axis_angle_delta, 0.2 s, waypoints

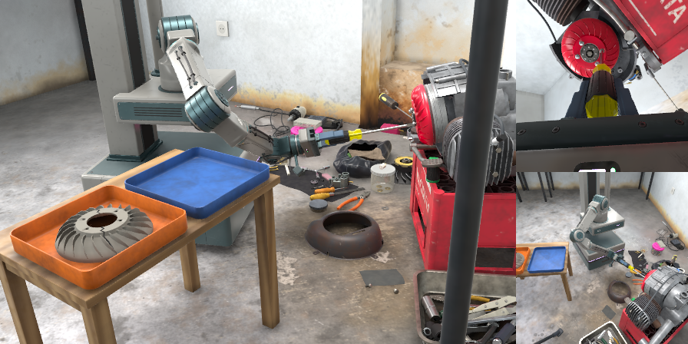R 562 -14 336, 97 13 18, 5 66 -75, 31. Base. Camera 745 -1589 952, -25 87 -42, 97 25 -6

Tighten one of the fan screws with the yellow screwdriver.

position: -0.5 -0.1 -0.1; rotation: -0.97 -0.15 -0.19 18.5; gripper: 2.1
base: 0.0 0.0 0.0
